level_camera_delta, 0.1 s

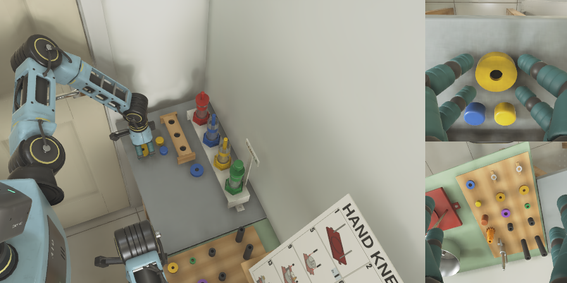R -98 1026 270, 0 100 0, -8 0 100, 112, tips 19 -66 131, 19 66 131, -19 66 131, -19 -66 131. L -163 1285 748, 1 100 0, -38 0 92, 40, tips 19 28 131, 19 -29 131, -19 -29 131, -19 29 131. Base. Camera 1308, 4 85 52, 100 -5 0

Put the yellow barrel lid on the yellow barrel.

R500500500i500500500m500500500 L499506500500500500491t500495500i500505500m500504500r500495500 B500500500
